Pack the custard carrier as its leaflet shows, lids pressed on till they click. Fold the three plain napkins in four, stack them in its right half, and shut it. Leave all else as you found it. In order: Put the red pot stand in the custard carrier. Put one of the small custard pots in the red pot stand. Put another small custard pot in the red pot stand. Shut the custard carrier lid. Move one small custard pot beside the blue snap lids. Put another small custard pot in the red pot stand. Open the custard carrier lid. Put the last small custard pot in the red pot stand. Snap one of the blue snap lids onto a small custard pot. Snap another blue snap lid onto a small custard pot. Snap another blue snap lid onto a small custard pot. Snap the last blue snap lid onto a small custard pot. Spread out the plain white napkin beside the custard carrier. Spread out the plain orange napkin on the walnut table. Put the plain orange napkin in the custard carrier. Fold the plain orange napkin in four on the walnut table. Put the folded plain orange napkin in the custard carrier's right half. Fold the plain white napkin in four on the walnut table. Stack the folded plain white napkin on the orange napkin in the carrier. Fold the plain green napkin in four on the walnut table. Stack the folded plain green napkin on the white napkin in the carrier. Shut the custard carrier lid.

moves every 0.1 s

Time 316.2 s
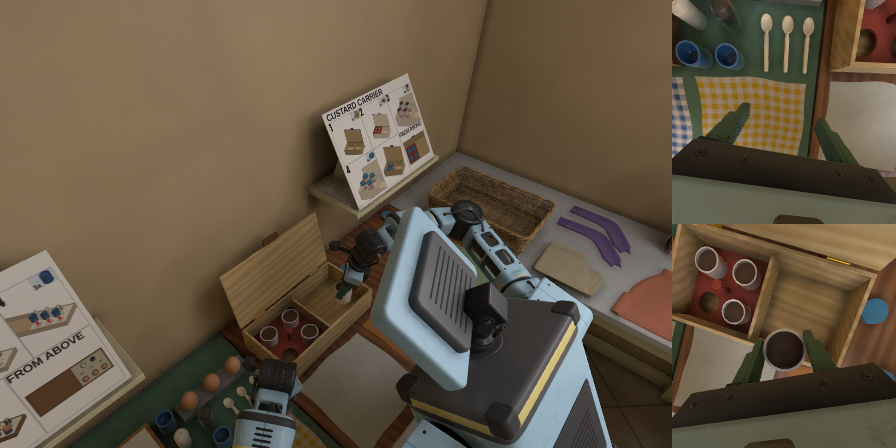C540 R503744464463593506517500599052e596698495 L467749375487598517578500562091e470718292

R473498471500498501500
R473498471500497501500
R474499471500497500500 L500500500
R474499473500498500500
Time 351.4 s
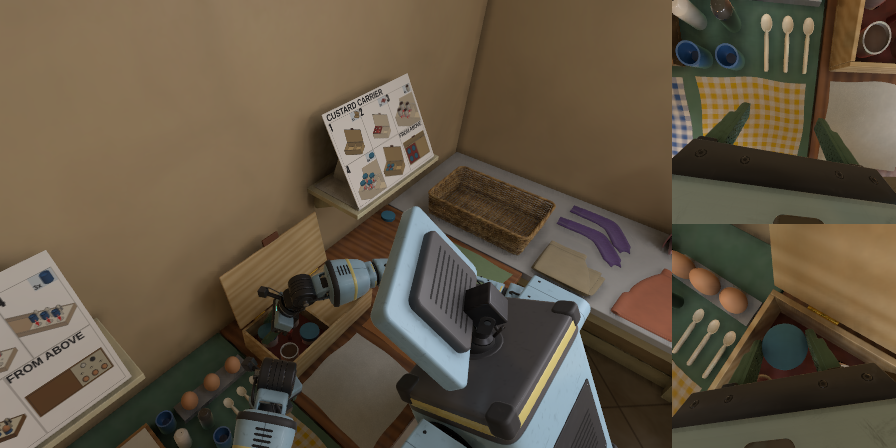C540 R450764440446584497494500600058e555717458 L467748375487598517578500562091e470718292

R500504500
R500500500
hold
hold
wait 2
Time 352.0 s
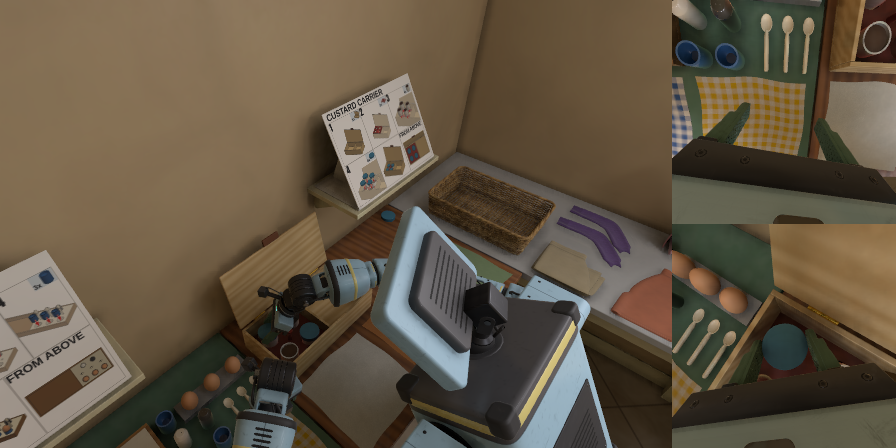C540 R450764440446584497494500600058e555717458 L467748375487598517578500562091e470718292

hold
R500501500
R500504500
R500507500
R500509500
R500511499
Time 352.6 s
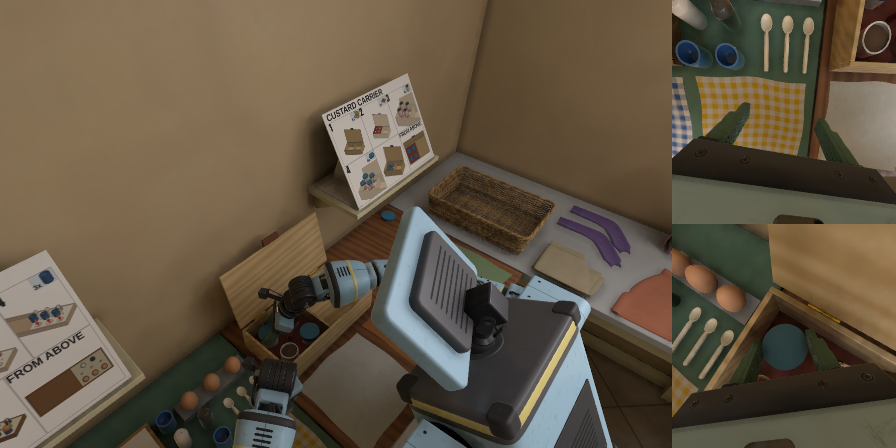C540 R450767440446584497494500600059e555717458 L467749375487598517578500562091e470718292

R499507500
R501506500
R501509500
R500510500
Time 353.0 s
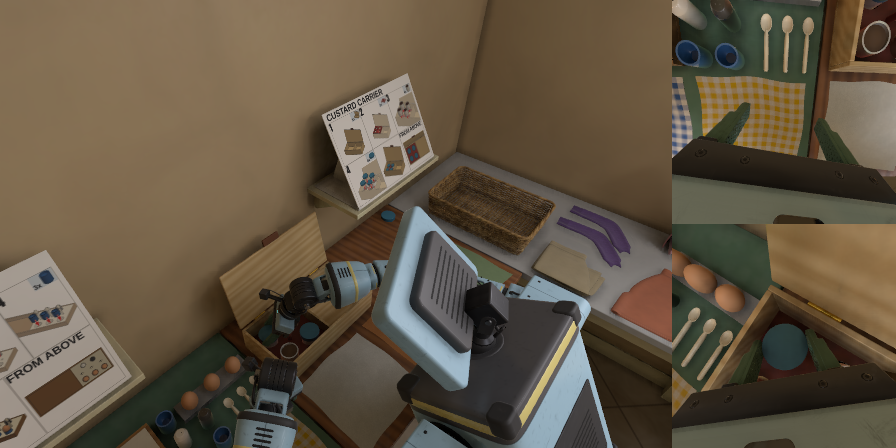C540 R450767440445583497494500600059e556718458 L467748375487598517578500562091e470718292

R500511499
R500512499
R500513499
hold
R500514500
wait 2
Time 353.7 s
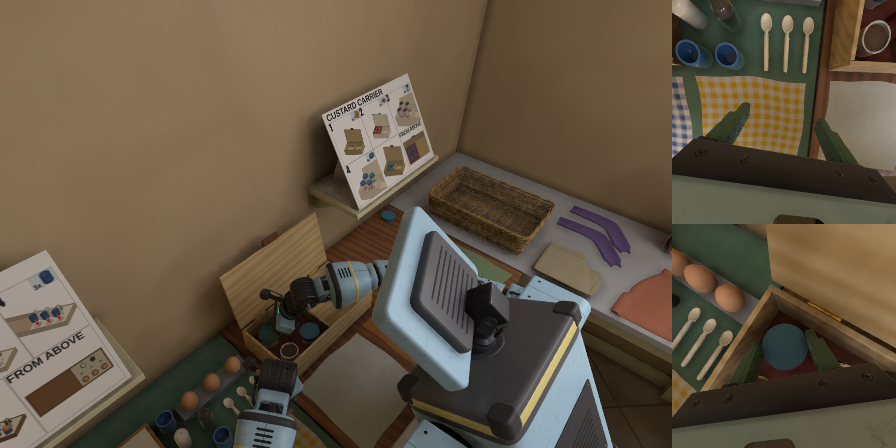C540 R450767440444583497494500600058e556719459 L467748374487598517578500562091e470718292

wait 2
R499504500500500499500
R499506500500500498500
R500505500
R500502500
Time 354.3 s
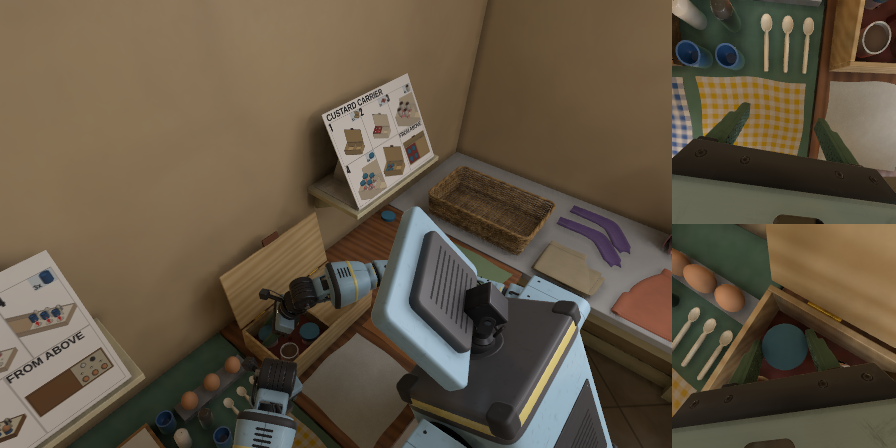C540 R450767440445583497494500600058e556718459 L467748375487598517578500562091e470718292

hold
R500501500500500499514
R500501500500500500507
hold
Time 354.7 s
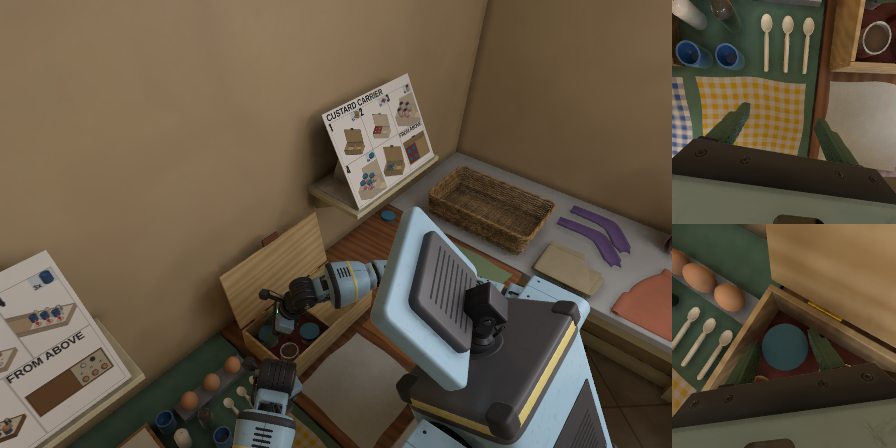C540 R450767440445584497494500600065e556718458 L467748375487598517578500562091e470718292

hold
hold
R500500500
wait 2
R500498500
R500495500
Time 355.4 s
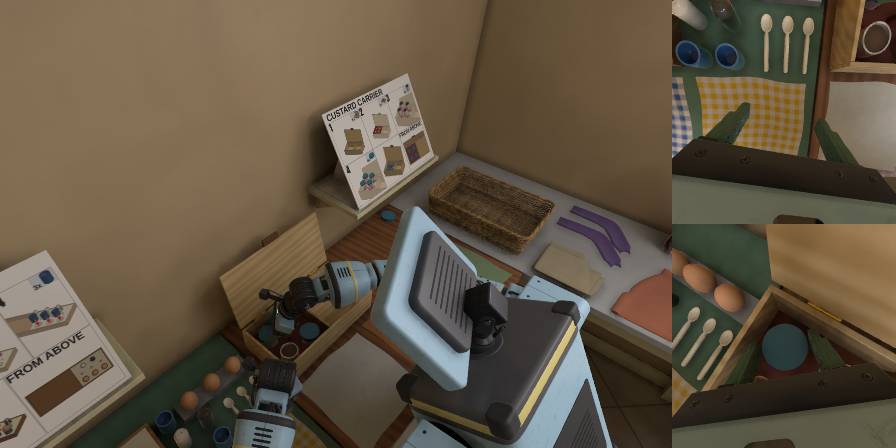C540 R450767440445584497494500600065e556718458 L467748375487598517578500562091e470718292

R500489500
R500485500
R500482500
R501480501
